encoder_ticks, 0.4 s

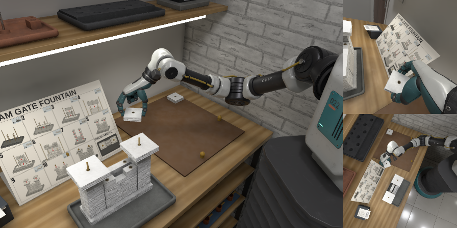R joints 18 46 102 48 -78 24, 513 -423 996, 2 23 -97, 98 -18 -2, 59, tips 15 10 124, 23 85 125, 6 85 125, -10 43 56, -22 42 51. Torso joints 390. Base. Camera 549 431 1575, -17 -81 -56, -98 17 6
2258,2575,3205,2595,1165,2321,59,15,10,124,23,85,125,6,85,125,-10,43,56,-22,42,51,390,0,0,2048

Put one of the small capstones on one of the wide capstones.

2364,2478,3275,2679,998,2178,45,16,30,122,23,74,125,6,75,123,-10,43,56,-22,42,51,390,0,0,2048
